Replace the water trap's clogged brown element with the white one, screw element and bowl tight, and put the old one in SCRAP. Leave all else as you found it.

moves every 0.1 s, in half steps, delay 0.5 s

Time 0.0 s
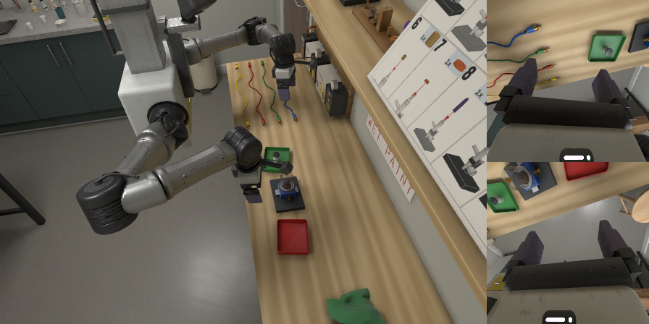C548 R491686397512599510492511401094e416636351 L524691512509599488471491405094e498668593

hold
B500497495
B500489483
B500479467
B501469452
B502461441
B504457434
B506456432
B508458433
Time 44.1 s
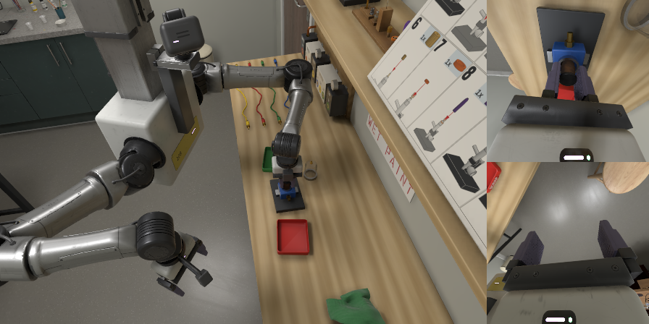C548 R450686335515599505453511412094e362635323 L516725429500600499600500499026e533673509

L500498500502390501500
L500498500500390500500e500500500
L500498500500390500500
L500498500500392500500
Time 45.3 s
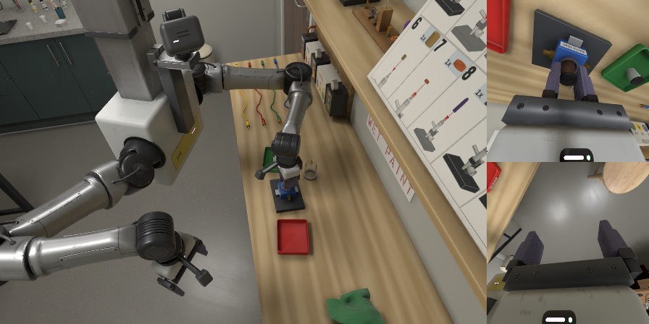C548 R450686336515599505453511412094e362635323 L516725429500600499453501588026e532677509

L501496498499392502500
L501496498499390502500
L501496498499390502500
L501496498499390502500
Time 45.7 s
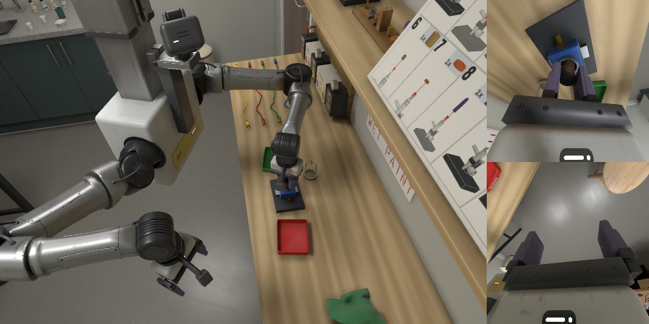C548 R450686336515599505453511412094e362635323 L516725429500600499403501526026e532678509

L501496498499392502500e500504500
L501496498499392502500
L501496498499390502500
L501496498499390502500
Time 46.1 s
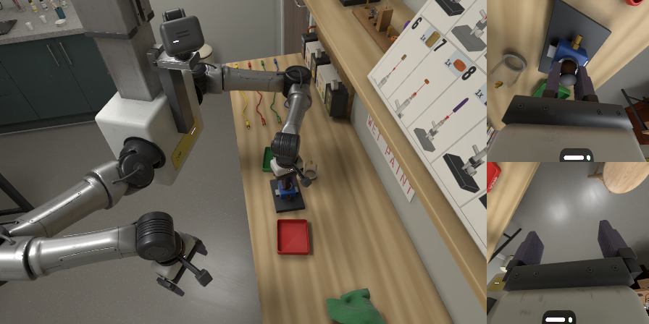C548 R450686336515599505453511412094e362635323 L516725429501600500415500447026e532681509

L503496499500392500500
L503496499500390500500
L502496501500390500500
L502496501500398500500
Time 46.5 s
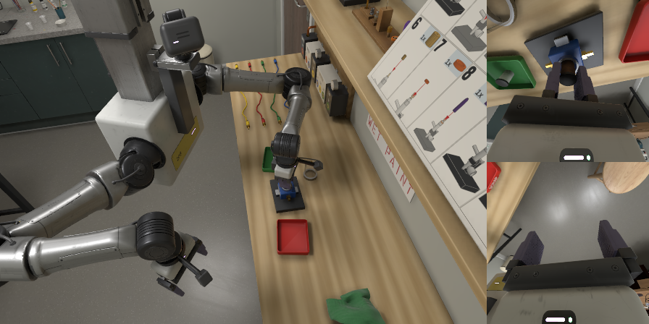C548 R450686336515599505453511412094e362636323 L516725429500600500481500402026e532682509

L502496501500436500500
hold
hold
L500496500500500500500
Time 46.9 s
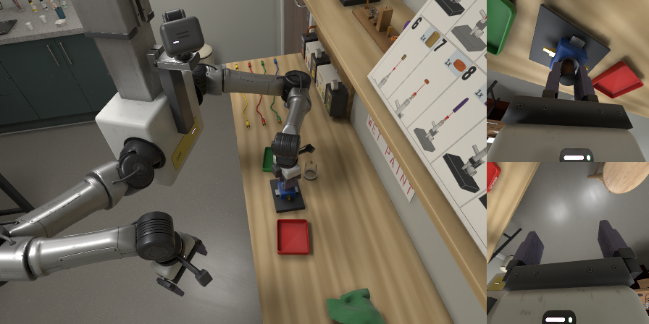C548 R450686335515599505453511412094e362636323 L516725429500600500550500414026e531685509

hold
hold
L500500500
hold
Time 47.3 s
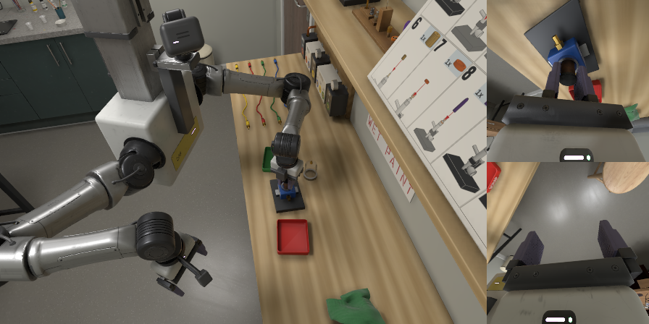C548 R450686335515599505453511412094e362636323 L516725429500600500585500448026e531687509

hold
hold
L500500500500500500510
L500500500500500500507
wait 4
L500500500500502500500
L500498500500536500500
L500496500500580500500
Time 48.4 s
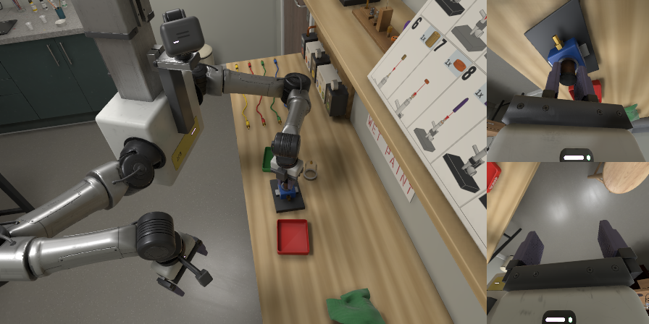C548 R450686335515599505453511412094e362636323 L516725429500600500585500448033e531687509

L502496501500604500500
L502498501500608500500
L500500500498610499500
L500502500498610499500
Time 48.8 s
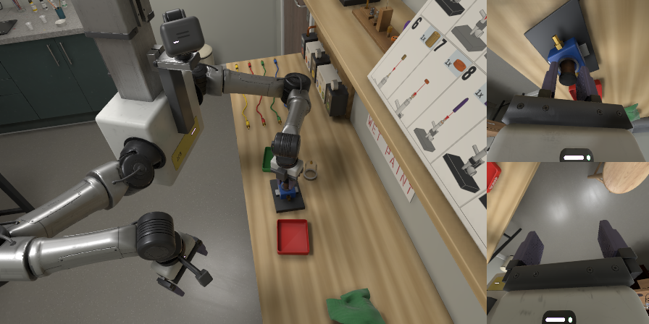C548 R450686335515599505453511412094e362636323 L516725429500600500579500439033e531686509

L500500500500608500500
L500500500501610498500
L500500500499610497500
L500500500500608500500
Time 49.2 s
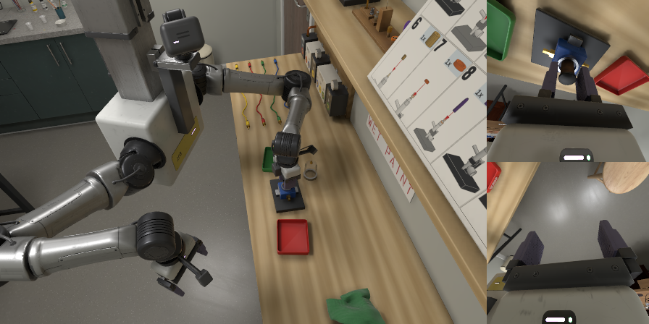C548 R450686335515599505453511412094e362636323 L516724429500600499511499401033e532684509

L500500500500608500500
L500500500500610500500
L500500500500610500500
L500500500500608500500
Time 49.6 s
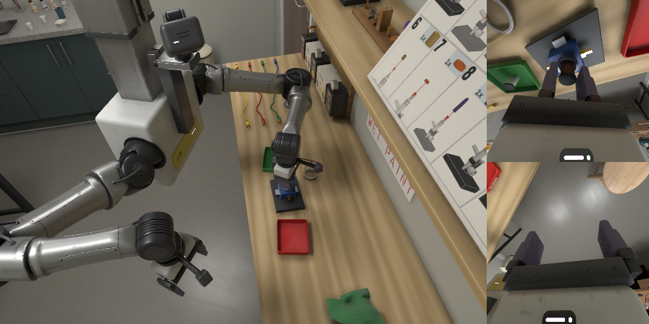C548 R450686335515599505453511412094e362636323 L516724429500600499435500424033e532682509

L500500500500608500500e502484501
L500500500500610500500
L500500500498610499500
L500500500500610500500
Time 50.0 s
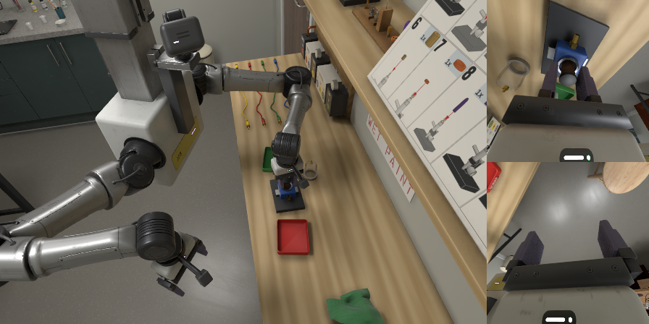C548 R450686335515599505453511412094e362636323 L516725429500600500401500486033e532680509

L500500500500608500500
L500500500500608500500
L500500500500610500500
L500500500500610500500
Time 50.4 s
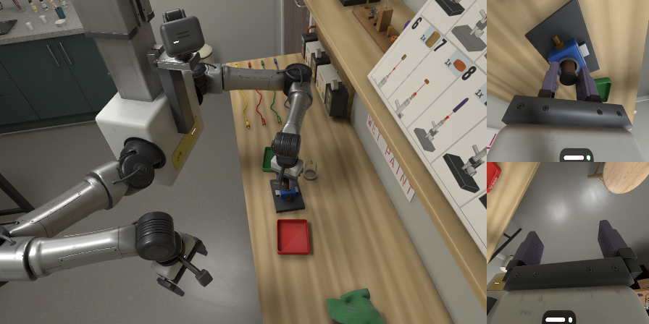C548 R450686335515599505453511412094e362636323 L516725429500600499429500570033e532677509

L500500500500608500500
L500500500500608500500
L500500500498610499500
L500502500498610499500
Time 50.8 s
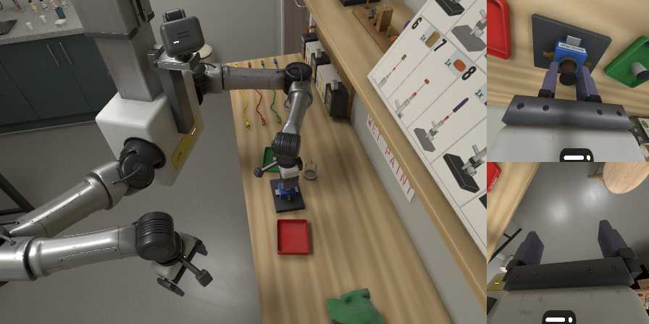C548 R450686335515599505453511412094e362636323 L516725429500600500492500600033e532676509

L500502500501610498500
L500500500501606498500e501488498
L500498500500572500500
L500500500500530500500
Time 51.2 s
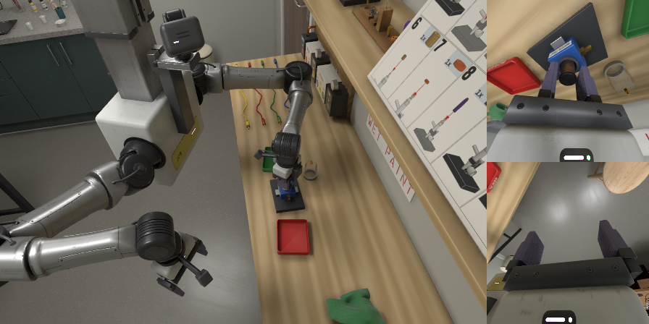C548 R450686335515599505453511412094e362636323 L516725429500600500567500574033e533675509

hold
L500500500500500500467
hold
hold
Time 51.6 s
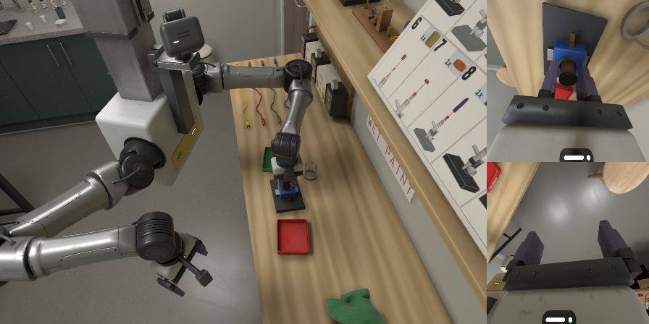C548 R450686335515599505453511412094e362636323 L516725429500600499600500502033e533673509

hold
hold
hold
L500500500500496500500
L500500500500462500500
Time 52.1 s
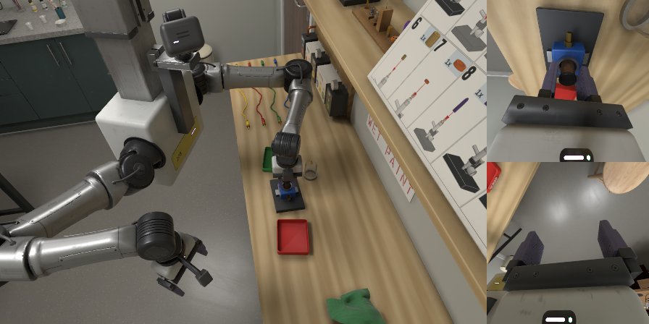C548 R450686335515599505453511412094e362636323 L516725429500600499600500499033e533673509

L500500500500420500500
L500500500500398500500
L500500500499392502500
L500500500499390502500
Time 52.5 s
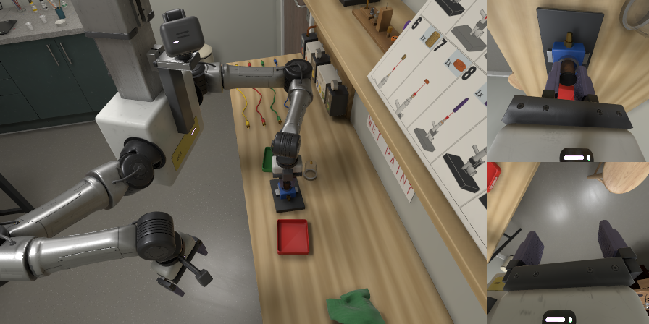C548 R450686335515599505453511412094e362636323 L516725429500600499600500500026e533673509

L500500500499390502500e500498500
L500498500499392502500
L500498500499392502500
L500498500500390500500
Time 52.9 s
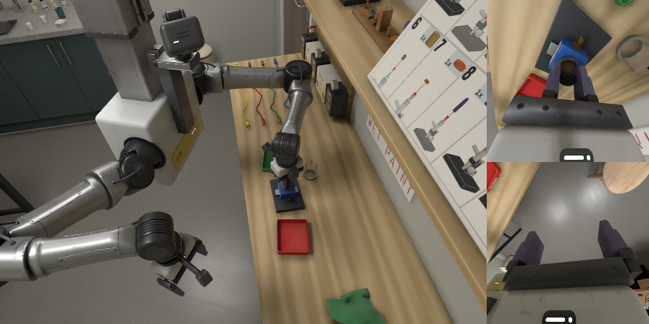C548 R450686335515599505453511412094e362636323 L516725429500600500583500555026e533674509

L500498500500390500500
L500498500500392500500
L500498500500390500500
L500498500500390500500
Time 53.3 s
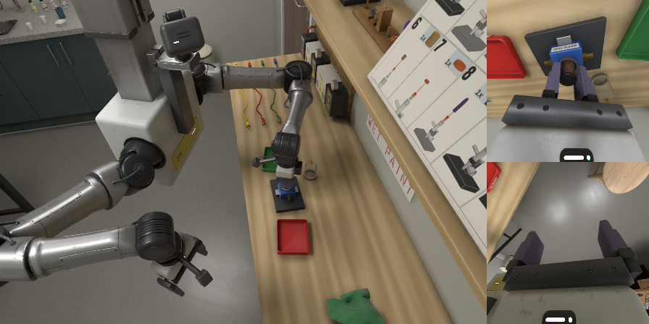C548 R450686335515599505453511412094e362636323 L516725429500600500506500600026e533675509

L500498500499390502500
L501498498499392502500
L501498498500392500500
L501498498500390500500
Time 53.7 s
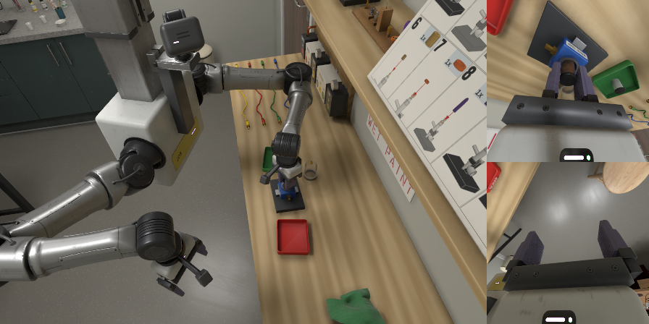C548 R450686335515599505453511412094e362636323 L516725429500600500439500579026e532676509

L500498500500390500500
L500498500499390502500
L501498498499392502500
L501496498499390502500e500500500
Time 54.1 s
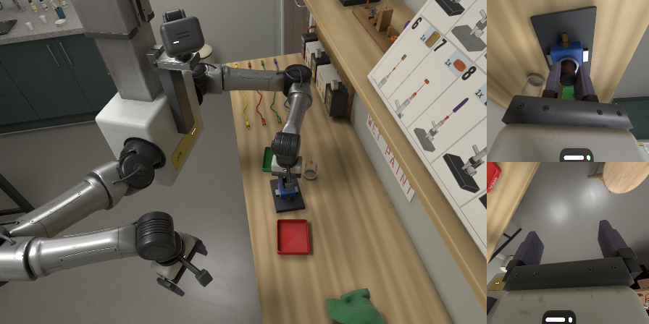C548 R450686336515599505453511412094e362636323 L516725429500600499400500510026e532679509

L501496498499390502500
L501496498499390502500
L501496498500392500500
L501496498500392500500
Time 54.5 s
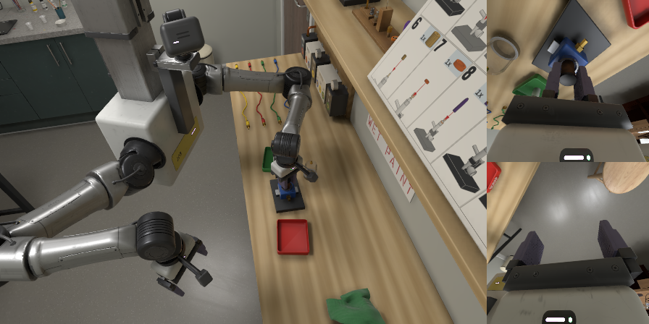C548 R450686335515599505453511412094e362636323 L516725429500600500432500426026e532681509

L500496500500390500500
L500496500500390500500
L500496500499394502500
L500496500499428502500
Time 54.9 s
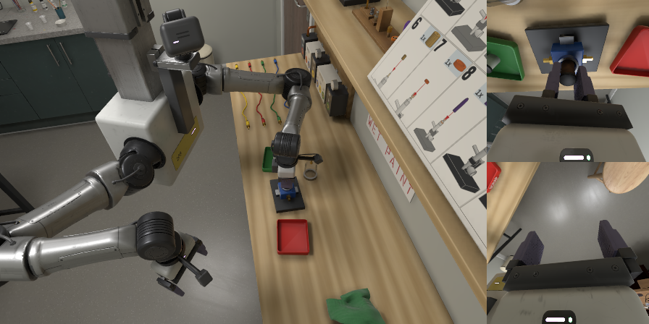C548 R450686336515599505453511412094e362636323 L516725429500600500508500400026e532683509

L500496500500472500500
hold
L500496500500500500500
L500500500
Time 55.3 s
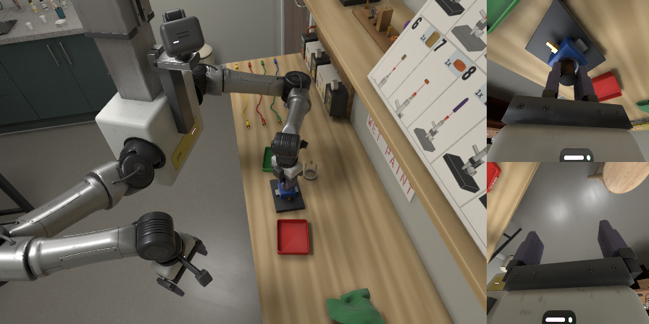C548 R450686335515599505453511412094e362636323 L516725429500600500571500430026e531685509

hold
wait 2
L500500500500500500510
L500500500500500500507
hold
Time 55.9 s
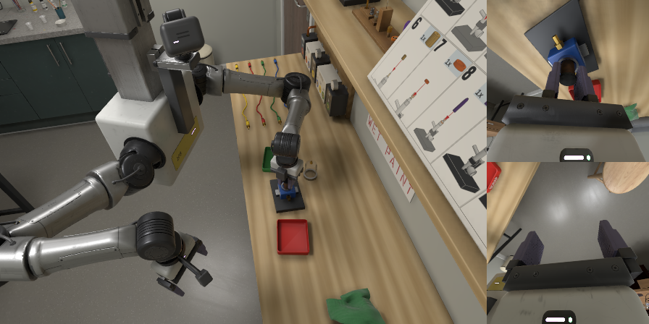C548 R450686335515599505453511412094e362636323 L516725429500600499585500448026e531686509

hold
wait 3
L500498500500528500500
L500498500500570500500
L500498500500598500500
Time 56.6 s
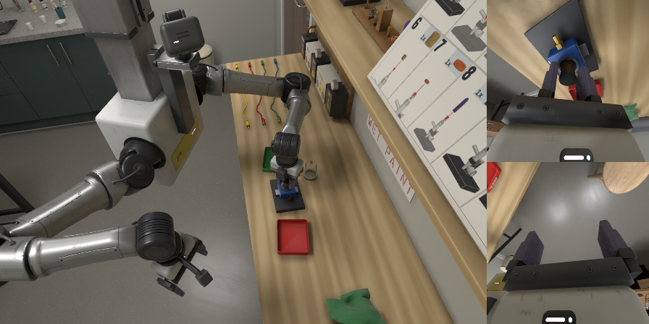C548 R450686335515599505453511412094e362636323 L516725429500600499585500448033e531686509

L500498500500606500500
L500498500500606500500
L500500500500606500500
L500500500498606499500
L500500500498606499500
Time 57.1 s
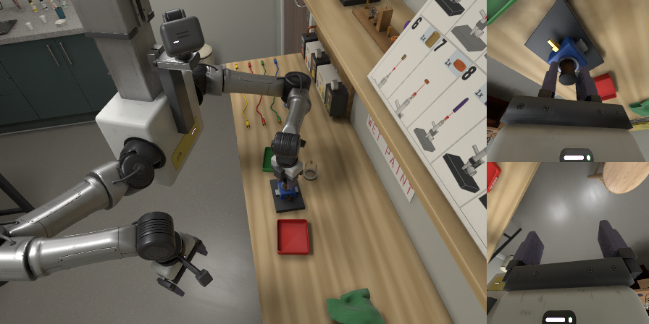C548 R450686335515599505453511412094e362636323 L516724429500600499555500416033e531685509

L502500501501606498500
L500500500501608498500
L500500500500606500500
L500500500500606500500
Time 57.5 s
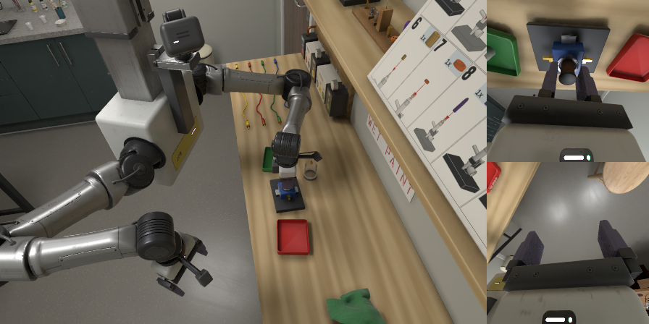C548 R450686335515599505453511412094e362636323 L516724429500600499478499402033e532683509

L500500500500606500500
L500500500500606500500
L500502500500608500500e502484501
L500502500500608500500
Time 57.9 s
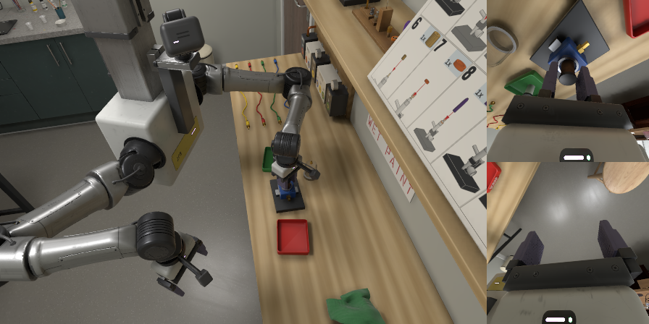C548 R450686335515599505453511412094e362636323 L516724429500600500420500440033e532681509

L500500500498606499500
L500500500500606500500
L500500500500606500500
L500500500500606500500
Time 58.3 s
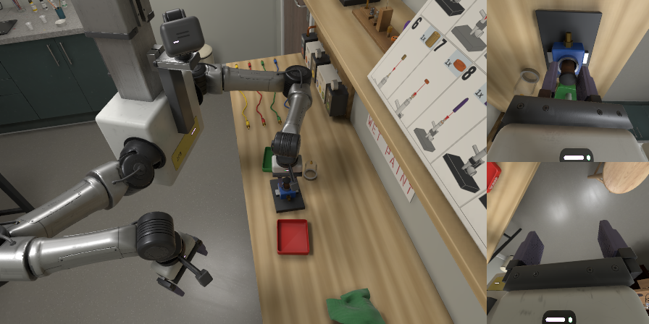C548 R450686335515599505453511412094e362636323 L516724429500600500403500525033e532678509

L500500500500606500500
L500500500500606500500
L500500500500606500500
L500500500500606500500
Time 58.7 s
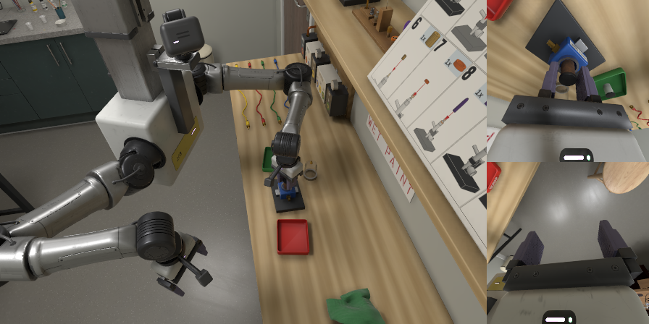C548 R450686335515599505453511412094e362636323 L516725429500600500450500587033e532676509

L500500500500606500500
L500500500500606500500
L500500500498578499500
L500500500498536499500
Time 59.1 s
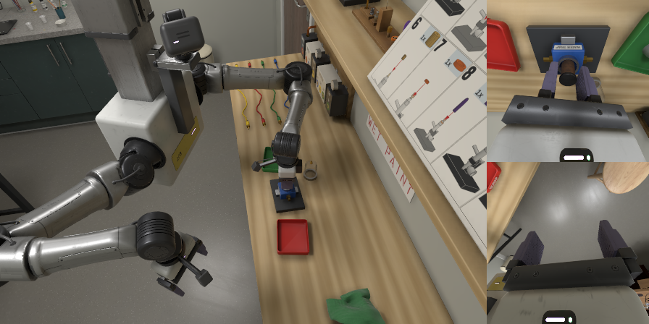C548 R450686335515599505453511412094e362636323 L516725429500600500527500596033e533675509

hold
L500500500500500500467
hold
hold
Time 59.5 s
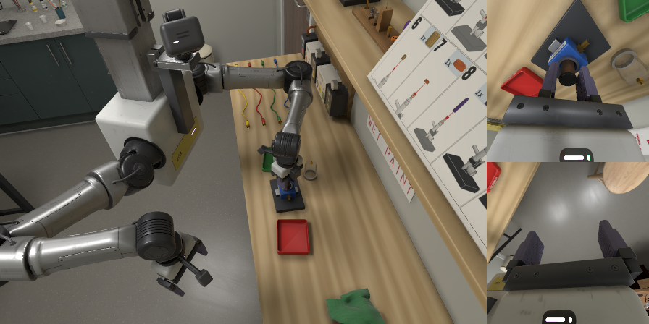C548 R450686335515599505453511412094e362636323 L516725429500600499584501554033e533674509

hold
hold
L500500500500472500500
L500500500502430501500e501494498
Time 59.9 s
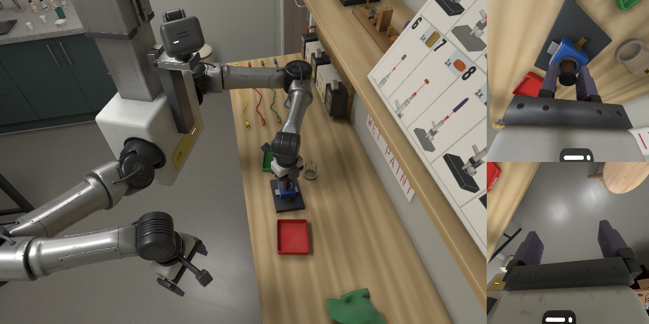C548 R450686335515599505453511412094e362636323 L516725429500600499586501551028e533674509

L500500500502402501500
L500500500500394500500
L500500500500394500500
L500500500500394500500
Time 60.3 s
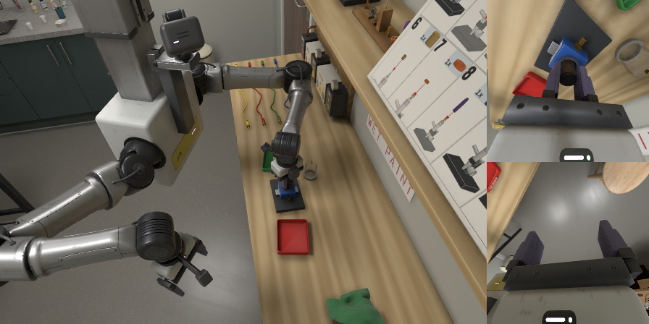C548 R450686335515599505453511412094e362636323 L516725429500600499585501553026e533675509

L500500500500394500500
L500498500499394502500
L500498500499394502500
L500498500500394500500
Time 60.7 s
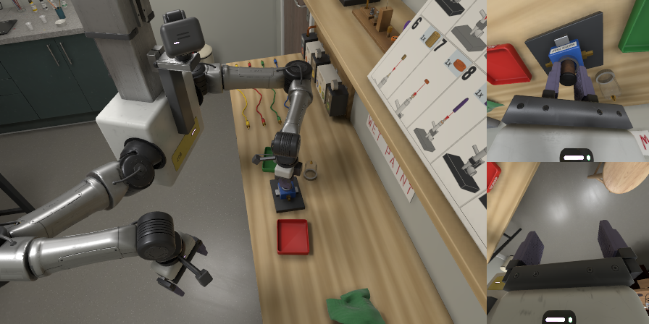C548 R450686335515599505453511412094e362636323 L516725429500600499529501596026e533674509

L500498500500392500500
L500498500499392502500
L500498500499394502500
L500498500502394501500
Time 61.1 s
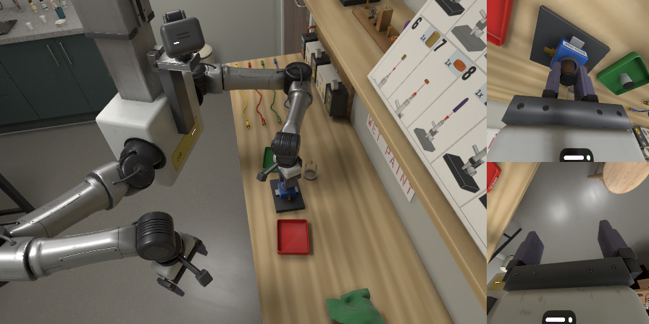C548 R450686335515599505453511412094e362636323 L516725429500600499443501582026e532677509

L500498500501394503500
L500498500499394502500
L500498500499392502500
L500498500499392502500
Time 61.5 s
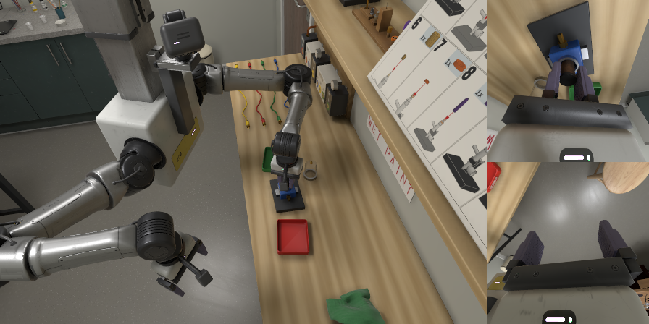C548 R450686335515599505453511412094e362636323 L516724429500600499401500517026e532679509

L500498500499394502500e499502502
L500496500499394502500
L500496500499394502500
L500496500499394502500
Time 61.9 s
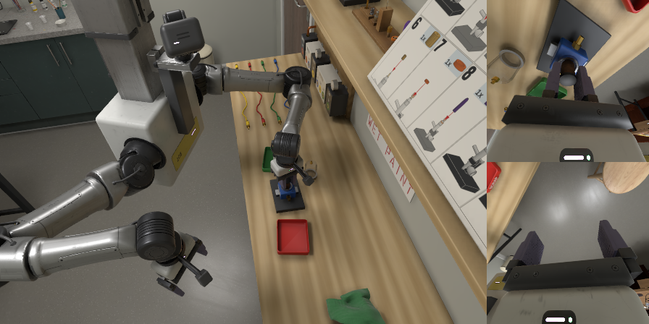C548 R450686335515599505453511412094e362636323 L516724429500600500414500449026e532680509

L500496500500394500500
L500496500500394500500
L500496500500394500500
L500496500500394500500
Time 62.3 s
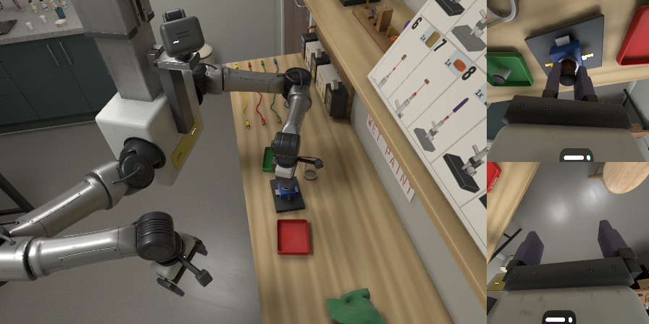C548 R450686335515599505453511412094e362636323 L516724429500600500486500401026e532682509

L500498500500420500500
L500500500500464500500
L500500500500492500500
hold
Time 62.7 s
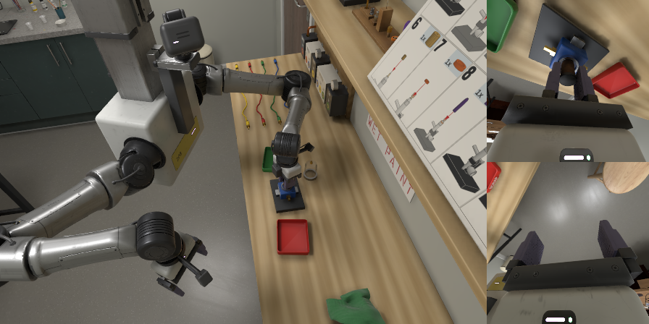C548 R450686335515599505453511412094e362636323 L516724429500600500561500421026e531685509

hold
L499492496498502499500
L501476490497504497500
L504468470489506490500
